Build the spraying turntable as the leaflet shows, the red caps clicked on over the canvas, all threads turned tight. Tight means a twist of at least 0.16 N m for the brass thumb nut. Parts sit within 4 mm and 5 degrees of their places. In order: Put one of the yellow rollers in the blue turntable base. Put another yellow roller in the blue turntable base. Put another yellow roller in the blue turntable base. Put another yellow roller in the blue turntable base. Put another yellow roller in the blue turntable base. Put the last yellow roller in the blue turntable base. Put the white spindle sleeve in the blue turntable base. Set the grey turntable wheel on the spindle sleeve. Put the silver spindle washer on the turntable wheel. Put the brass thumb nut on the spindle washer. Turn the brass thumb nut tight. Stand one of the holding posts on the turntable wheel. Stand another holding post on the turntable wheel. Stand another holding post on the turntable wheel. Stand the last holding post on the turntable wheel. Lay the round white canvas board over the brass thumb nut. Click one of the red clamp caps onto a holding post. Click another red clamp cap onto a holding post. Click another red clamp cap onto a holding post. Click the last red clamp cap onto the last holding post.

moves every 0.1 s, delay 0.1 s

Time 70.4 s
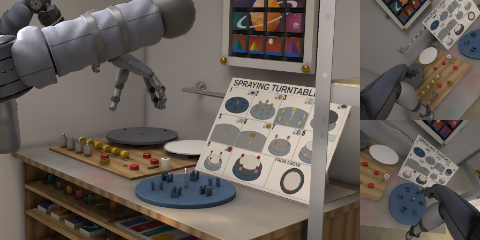C511 R471558607500600500591500542096t515488623i521606624m504606625r487607622l472604602e493501530 L423543679500600500409500458096t515512623i521394624m504394625r487393622l472396602e338545677

hold
R500497500 L500497500
R500491500e500491500 L500491500e500491500
R500483499e500482500 L500482499e500483500
R500476499e500477500 L500476499e500477500
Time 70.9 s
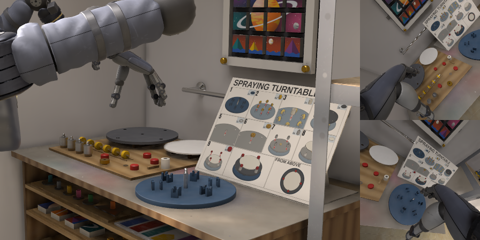C511 R471555608500600500591500542096t515488623i521606624m504606625r487607622l472604602e493500530 L423540679500600500409500458096t515512623i521394624m504394625r487393622l472396602e338543677

R500474499e500476500 L500474499e500475501
R500475500e499476500 L500475500e500475501
R500479500e500479500 L500479500e500479500
R500483500e501482501 L500483500e499483499
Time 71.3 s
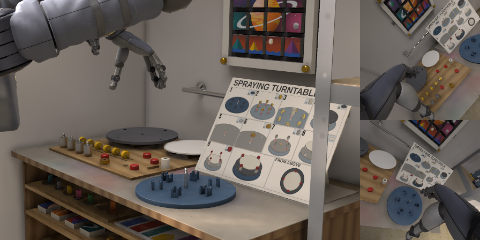C511 R471545607500600500591500542096t515488623i521606624m504606625r487607622l472604602e493489529 L423530679500600500409500458096t515512623i521394624m504394625r487393622l472396602e339532677

R500489500e501486501 L500489500e499488498
hold
hold
R500499500
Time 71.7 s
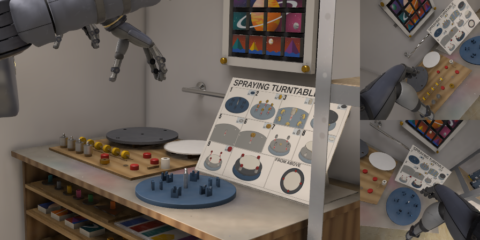C511 R471540607500600500591500542096t515488623i521606624m504606625r487607622l472604602e493483530 L423526679500600500409500458096t515512623i521394624m504394625r487393622l472396602e338527677

hold
hold
hold
Ri498500500m500487500r500495501
R500500500i496500500m500461491r500472499l501485506
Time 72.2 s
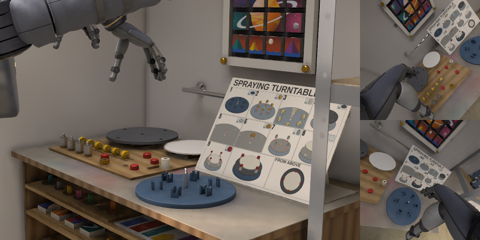C511 R471540607500600500591500542096t515488623i521606624m504606625r487607622l472604602e493484530 L423525679500600500409500458096t515512623i521394624m504394625r487393622l472396602e338527677

Ri495500500m501444468r501440477l505454502
Rm502454454r502442452l507437477
Ri498500500m502478461r505468448l506454454
Rr502493469l504483460
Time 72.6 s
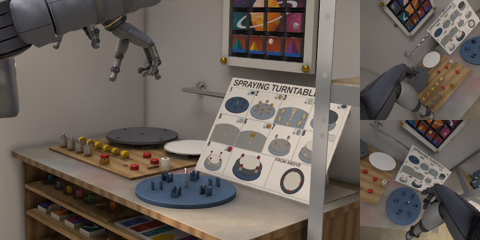C511 R471540607500600500591500542074t515488623i516604624m505549595r488547599l474556603e493483530 L423525679500600500409500458096t515512623i521394624m504394625r487393622l472396602e338527677

Rm501499493l501499481
Rm500500498r500500498l500501494
Rr500500498l501500496 B501500497
Rl500501497 B505500484
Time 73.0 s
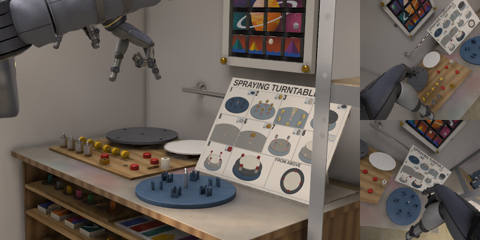C511 R471540607500600500591500542072t515488623i515605624m506543575r490540568l478538563e493484530 L423525679500600500409500458096t515512623i521394624m504394625r487393622l472396602e338527677

B509500467
R503501499 L504500499 B512500458
B511500463
B506500479
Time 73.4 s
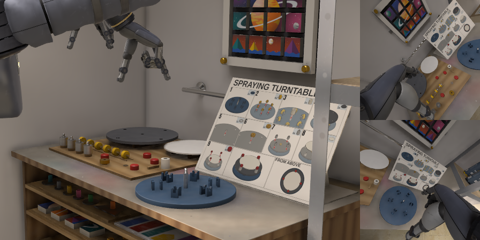C511 R478540601500600500594500534072t515488623i515605624m506544575r490540566l478539560e494483522 L436525676500600500406500466096t515512623i521394624m504394625r487393622l472396602e352527681

L496499500
hold
hold
R501500501
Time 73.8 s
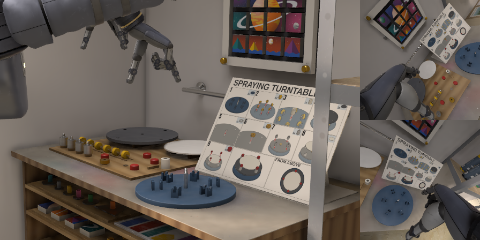C511 R482540598500600500595500530072t515488623i515606624m506544575r490540566l478539560e495484518 L443525674500600500405500470096t515512623i521394624m504394625r487393622l472396602e359527683

hold
hold
hold
hold
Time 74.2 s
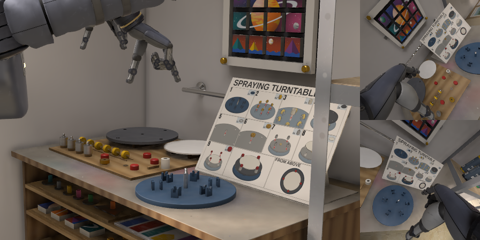C511 R482540598500600500595500531072t515488623i515606624m506544575r490540566l478539560e495484518 L443525674500600500405500469096t515512623i521394624m504394625r487393622l472396602e359527683

hold
hold
Lm500503500
Li498500500m500520498r500513502l500503502
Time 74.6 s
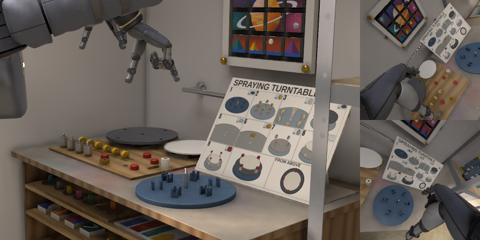C511 R482540598500600500595500531072t515488623i515606624m506544575r490540566l478539560e495483518 L442525675500600500405500469096t515512623i521394624m504394625r487393622l472396602e359527683

Li496500500m500547483r500540494l502524507
Li495500500m502555459r502561468l506556494
Lm502538454r503550450l507560465
Li498500500m502515468r502524457l504537454
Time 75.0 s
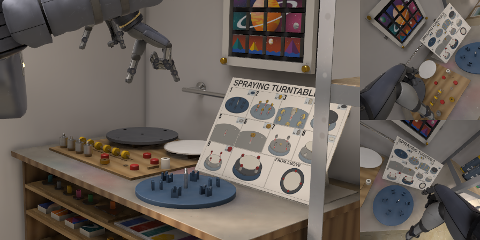C511 R482540598500600500595500531072t515488623i515606624m506544575r490540566l478539560e495483518 L442525675500600500405500469079t515512623i517394624m504442607r487437613l474425609e359527683

Lr501505479l501509465
hold
Rt500502500i500499500 Lt500499500i500502500m500500499r500499494l501499495
R502503496t500510501i500491501 L501506501t500490501i500510501r500499495
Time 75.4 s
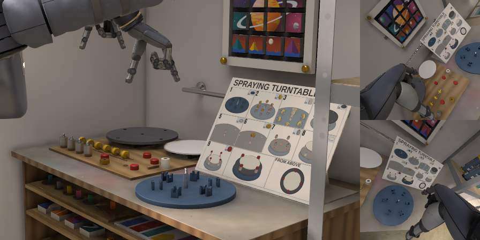C511 R482540598500600500595500531072t515488623i515606624m506544575r490540566l478539560e495484518 L443525674500600500405500469072t515512623i515395624m506457575r490461571l478462563e359527683

R504507490t500513501i500488501 L503514503t500486501i500513501
R507513481t500515501i500485501 L506527505t500485501i500515501
R511518472500499500500t500513500i500486500 L509539507t500487500i500514500
R514523465500498500500t500504500i500495500 L511547509t500487500i500513500
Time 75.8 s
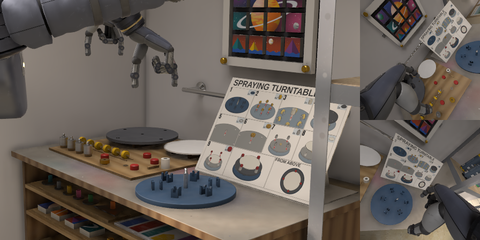C511 R484543594500600500595500531052t515501624i516592625m506544575r490540566l478539560e496485514 L444532676500600500405500469051t515499624i515409625m506456575r490460566l479461560e358531681

R515525462500497500500t501518499i501482499m500500498r500500498l501500498 L511550510t500487500i500512500
R515527461500496500500t500503500i500498500m500500499r499500500l501500500 L511551510500496500500t500489500i500505500
R515527461500496500500t501519498i501482498m500500498r500500499l501500499 L511552510500492500500t500497500i500505500e492513491
R515526461500496500500t499496500i499505500m500500501r500500501l500500501 L511552510501488499500t500498500
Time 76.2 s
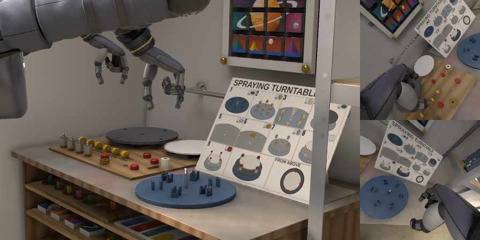C511 R490554578500600500594500535030t516516624i516577625m506544573r490540565l479539559e499492496 L449554680499600499406499467028t515483624i516424625m506456575r490460566l479461560e354541676

R515526462500496500500 L511551510501486499500t500501500i500502500
R515526462500496500500 L512551510500485500500t501488498i501512498m500500498r500500498l500500499
R516526461500497500500 L512551510500485500500t500499500i499500500m500500499r500500499l500499500
R515526463500497500500 L510550509501486499500t499500500m500500501r500500501l500500501
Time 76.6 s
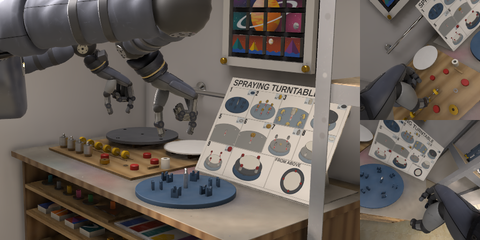C511 R497565561500600500591500541034t515513624i515581625m506544574r490540566l479539560e497499474 L454577685499600499414499449023t515480624i516428625m506457574r490460566l479461559e354546673

R513524466 L508548507501488499500t499504501m500500501r500500501l500500501
R510518473500499500500 L505539504500492500500
R507512481 L502527502
R504506490 L500515501
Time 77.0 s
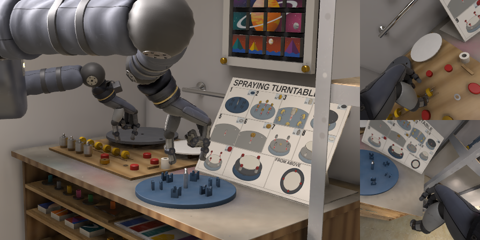C511 R503576546500600500590500544036t515512624i515581625m506544574r490540566l479539560e489505457 L457597688500600499424499436024t515480624i515426625m506457574r490460566l479461560e358556669

R501502497 L499506500
hold
hold
L499507501500501500500
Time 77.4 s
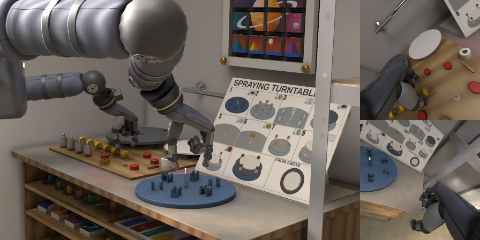C511 R504577544500600500590500544036t515512624i515581625m506544574r490540566l479539560e488506455 L457601688500600500424499435024t515480625i515426625m506457574r490460566l479461560e358557667

L497514502500502500500
L497516501
L499514500
L500508500
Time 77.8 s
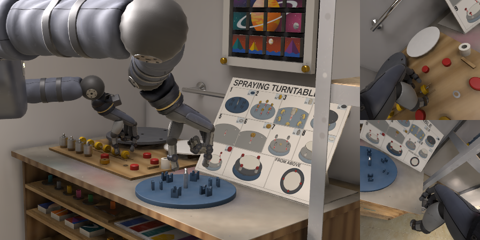C511 R504577544500600500590500544036t515512624i515581625m506544574r490540566l479539560e488506455 L456606688500600500423499437024t515480625i515426625m506457574r490460566l479461560e357558666

L500502500
hold
L500500500t500494500i500504500
Lt500493500i500505500
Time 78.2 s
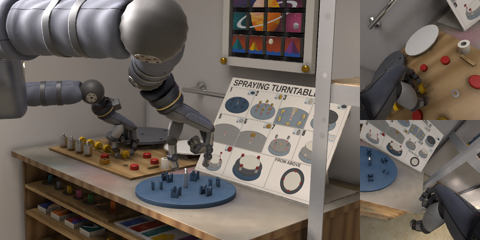C511 R504577544500600500590500544036t515512624i515581625m506544574r490540566l479539560e488506455 L456608688500600500423500437024t515480625i515426625m506457574r490460566l479461560e357559665

Lt500493500i500505500
Lt500495500i500505500
Lt500495500i500505500
Lt500495500i500505500
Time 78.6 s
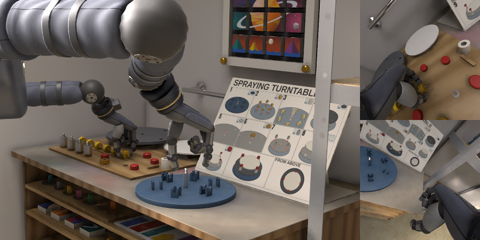C511 R504577544500600500590500544036t515512624i515581625m506544574r490540566l479539560e488506455 L456608688500600500423499437013t515472625i515432625m506457574r490460566l479461560e357559665

Lt500499500i500502500
Lt501495498i501506498m500500499r500500499l500500499
Lt501491497i502510497m500500497r500500497l501500497
Lt501488497i502511497
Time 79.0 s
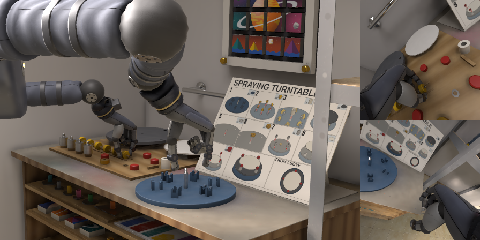C511 R504577544500600500590500544036t515512624i515581625m506544574r490540566l479539560e488506455 L456608688500600500423500437011t515471625i515433626m506457574r490460566l479461560e357559665

L500498500t501489497m500500497r500500497l501499497
L500491500t501489497m500500497r500500497l501500497
L501482499m500500497r500500497
L503470494m500500497r500500497l500500498
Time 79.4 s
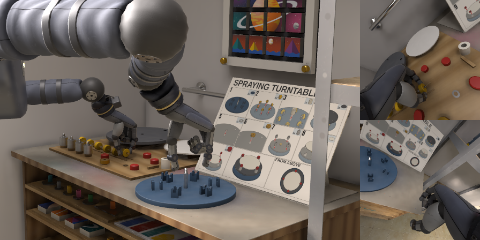C511 R504577544500600500590500544036t515512624i515581625m506544574r490540566l479539560e488506455 L456605688500600500423500437010t515470624i516434625m506456570r490460562l479460555e357559666

L508462486
L517469474m500500497r500499497l500500498
L524481462500500500500
L528491456m500500497r500499498l500499498
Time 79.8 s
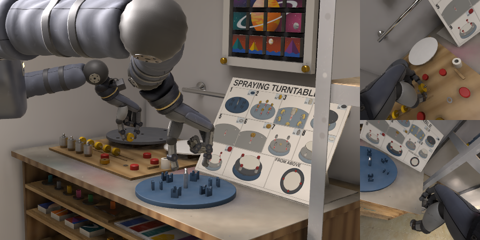C511 R503577544500600500590500544036t515512624i515581625m506544574r490540566l479539560e488506455 L462592680500600500423500436010t515470624i516434625m506456566r490460559l479460553e361557669

L529497455500499500500
L529500455
L529500455m500499499r499499499l500499499
L529500454
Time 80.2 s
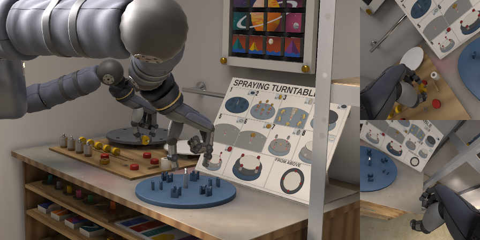C511 R504577544500600500590500544036t515512624i515581625m506544574r490540566l479539560e488506455 L474591660500600500423500436010t515470624i516434625m506456564r490459557l478459552e378566664

L529500454
L528500454m500499499r500498499
L528500455
R500500500 L529501455e539506473
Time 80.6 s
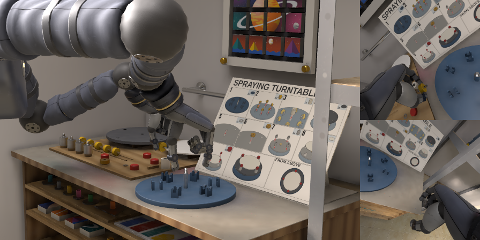C511 R504577544500600500590500544036t515512624i515581625m506544574r490540566l479539560e488506455 L487591640500600500423500436011t515470624i516434625m506455563r490457556l478459551e397574654

L529501455e539503472
L528500455e537502470
L528500454e535500468
L528500454e534498467
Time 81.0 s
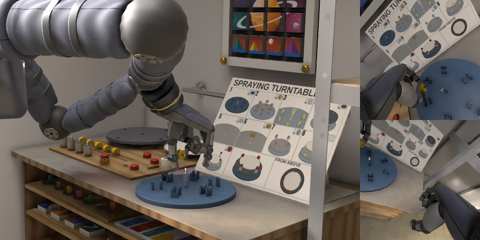C511 R504577544500600500590500544036t515512624i515581625m506544574r490540566l479539560e488506455 L500591620500600500423500436011t515470624i516434625m506455562r490457556l478459551e414576641

L528501455e531496467
L526507459
L523514465
L514518479
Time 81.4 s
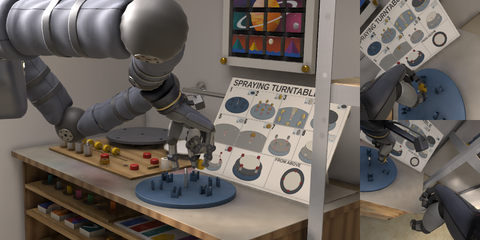C511 R504577544500600500590500544036t515512624i515581625m506544574r490540566l479539560e488506455 L512593601499600500423500436011t515470624i516434625m506455562r490457556l478459551e428575627

L504518492500500499500
L499512499
hold
L500500501
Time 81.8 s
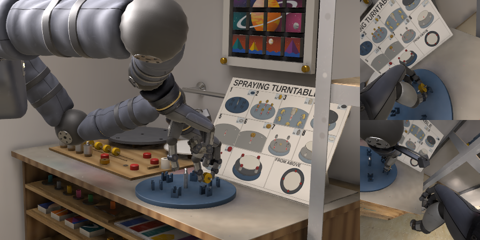C511 R504577544500600500590500544036t515512624i515581625m506544574r490540566l479539560e488506455 L514599597500600500423500436011t515470624i516434625m506455562r490457556l478459551e429575622

hold
hold
L499503501
L498507502500499500500t502490497
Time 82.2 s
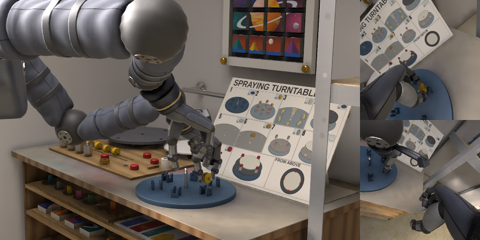C511 R504577544500600500590500544036t515512624i515581625m506544574r490540566l479539560e488506455 L515600597500600500423500436011t515470624i516434625m506455562r490457556l478459551e429575622

L499511501
L500511500
L499510499
L499509500
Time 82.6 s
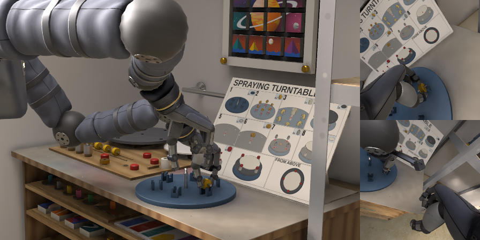C511 R504577544500600500590500544036t515512624i515581625m506544574r490540566l479539560e488506455 L514604598500600500424500435011t516470624i516434625m506455562r490457556l478459551e428576621

hold
L500502500
hold
hold
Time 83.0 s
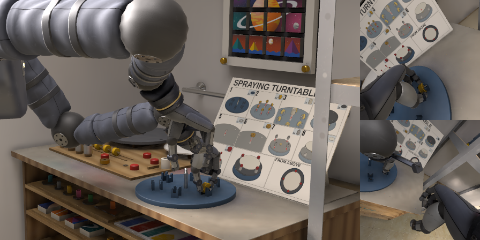C511 R504577544500600500590500544036t515512624i515581625m506544574r490540566l479539560e488506455 L514606598500600500424500435011t516470624i516434625m506455562r490457556l478459551e427577621

L500499500t501492498i500508498
Lt500497499i500503499
Lt500501500i500499500
Lt500502500i501498500
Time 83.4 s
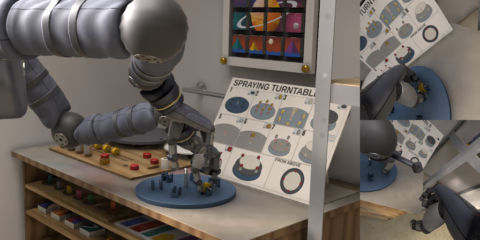C511 R504577544500600500590500544036t515512624i515581625m506544574r490540566l479539560e488506455 L514606597500600500424500435011t516470624i515433625m506455562r490457556l478459551e427577621

Lt500503500i501497500
Lt500504500i500496500
Lt500506500m500501505r500502503l500500503
Lm500502507r500504505l500501503
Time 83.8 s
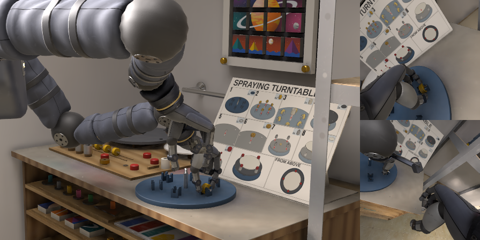C511 R504577544500600500590500544036t515512624i515581625m506544574r490540566l479539560e488506455 L514606597500600500424500435018t516474624i516429625m506455563r490457556l478459551e427577621

L500499500t499505500i499498500m500501508r500501505l501502506
L500492500m500500506r500501503l500501503
L499482502m500500505r500500502l500500503
L494473509i500499500m500500502r500500502l500500502e504495511
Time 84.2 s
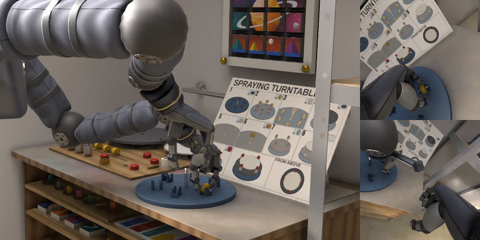C511 R504577544500600500590500544036t515512624i515581625m506544574r490540566l479539560e488506455 L514605597500600500424500435023t515479624i515427625m506456571r490459561l478460556e427577621

L488469519m500500502r500500502
L480477531r500500502
L474488540r500500502l501500501
L471496545r500500502
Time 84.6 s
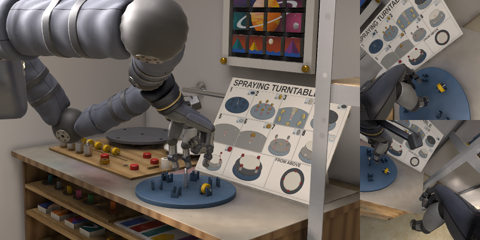C511 R504577544500600500590500544036t515512624i515581625m506544574r490540566l479539560e488506455 L508593608500600500424501435024t515480624i515426625m506456574r490460564l478460558e426576629

L471499545r500500502
L472500545l500501501e466498534
L472500545e465495534
L472500544
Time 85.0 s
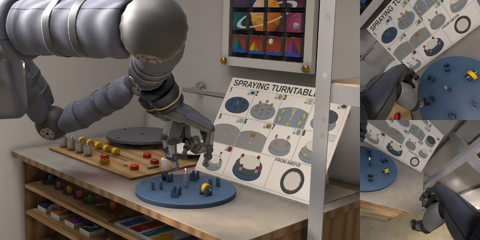C511 R504577544500600500590500544036t515512624i515581625m506544574r490540566l479539560e488506455 L495592628500600500424500435024t515480624i515426625m506456574r490460566l479461559e411577643

L471500544
L471499545
L472500545
L472500544
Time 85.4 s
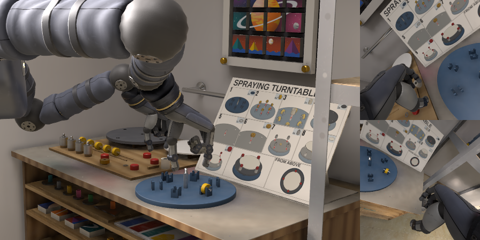C511 R504577544500600500590500544036t515512624i515581625m506544574r490540566l479539560e488506455 L482592647500600500424500435024t515480624i515426625m506456574r490460566l479461560e394573656

L471500544e458478525
L471500544
L471500544
L471500544
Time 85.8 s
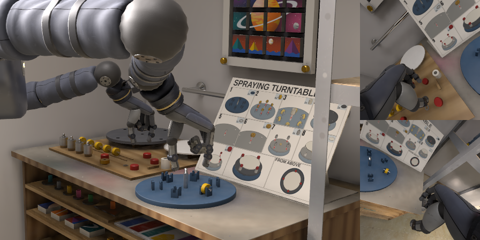C511 R504577544500600500590500544036t515512624i515581625m506544574r490540566l479539560e488506455 L469592667500600500424500435024t515480624i515426625m506456574r490460566l479461560e375564666

L471500545
L471500544
L471502543
L474509540
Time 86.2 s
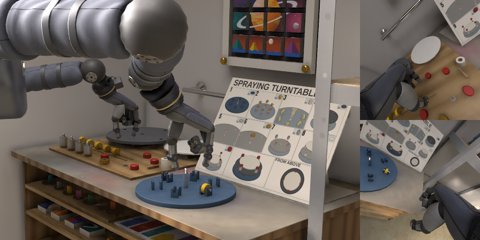C511 R504577544500600500590500544036t515512624i515581625m506544574r490540566l479539560e488506455 L456592686500600500424500435024t515480624i515426625m506456574r490460566l479461560e358552671

L478516534
L487519520
L495518507
L499512500
